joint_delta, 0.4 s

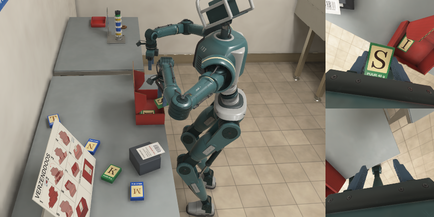R joints 66 51 -69 108 77 -98 54, 433 -234 914, -2 -1 -100, 0 -100 1, 65. L joints 92 68 -83 142 94 -97 104, 294 234 998, 4 4 -100, 50 -87 -1, 57. Torso joints 395. Base. Camera 129 1567 1985, 9 -79 -61, -99 -15 4

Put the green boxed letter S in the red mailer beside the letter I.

R500500501500501500500500 L461250446412377523584498 T499 B500500500
